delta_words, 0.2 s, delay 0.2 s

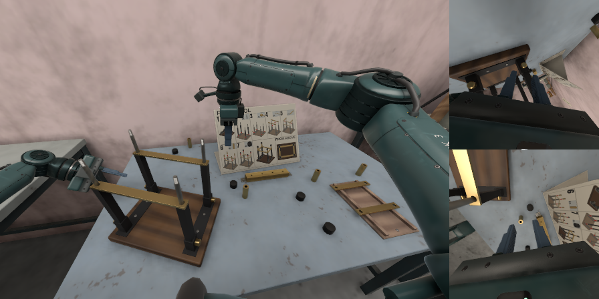R 11 250 432, 0 100 1, -1 -1 100, 35. L -371 396 386, 79 57 23, 19 -57 80, 31. Base. Head -10 34. Camera 502, 0 56 83, 100 0 0

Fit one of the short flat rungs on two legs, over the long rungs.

R right 112 down 38 near 20 ccw 2 L right 0 E501500
